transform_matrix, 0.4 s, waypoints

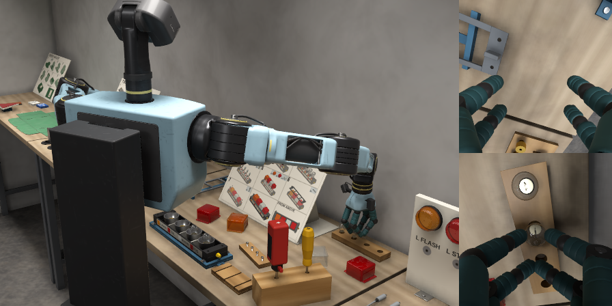R 548 -413 913, 0 0 -100, 83 -56 0, 17, tips 18 -16 131, 19 17 131, -19 5 126, -19 -7 127. L 511 323 965, 0 0 -100, -100 4 0, 66, tips 19 41 130, 19 -42 131, -19 -41 131, -19 41 131. Base. Camera -893 -786 1666, 82 47 -33, 49 -87 -1
right matrix: 0.560 0.828 -0.001 0.548 0.828 -0.560 0.000 -0.413 0.000 -0.001 -1.000 0.913; gripper: 0.017; thumb: 0.018 -0.016 0.131; index: 0.019 0.017 0.131; middle: -0.019 0.005 0.126; ring: -0.019 -0.007 0.127
left matrix: -0.041 -0.999 -0.001 0.511 -0.999 0.041 0.001 0.323 -0.001 0.001 -1.000 0.965; gripper: 0.066; thumb: 0.019 0.041 0.130; index: 0.019 -0.042 0.131; middle: -0.019 -0.041 0.131; ring: -0.019 0.041 0.131
base: 0.000 0.000 0.000

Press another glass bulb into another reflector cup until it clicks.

right matrix: 0.561 0.828 -0.001 0.521 0.828 -0.561 0.000 -0.388 0.000 -0.001 -1.000 0.987; gripper: 0.002; thumb: 0.018 -0.003 0.126; index: 0.019 -0.002 0.123; middle: -0.019 -0.002 0.123; ring: -0.019 0.000 0.123
left matrix: -0.047 -0.999 0.003 0.511 -0.999 0.047 0.000 0.323 0.000 -0.003 -1.000 0.965; index: 0.019 -0.043 0.130; middle: -0.019 -0.042 0.131; ring: -0.019 0.042 0.131
base: 0.001 0.000 0.000
